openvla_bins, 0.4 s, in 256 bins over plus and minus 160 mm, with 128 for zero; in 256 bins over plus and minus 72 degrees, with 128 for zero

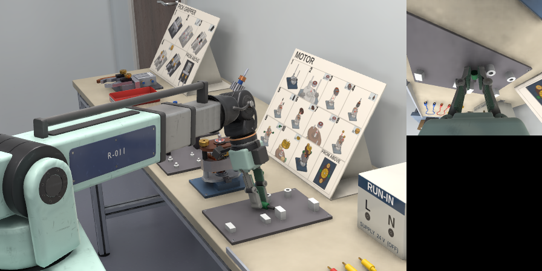R 131 150 1579, 26 95 18, 65 -31 70, 15. Base. Camera 729, -6 -93 -36

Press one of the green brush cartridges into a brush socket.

127 114 123 128 128 128 0 128 128 128
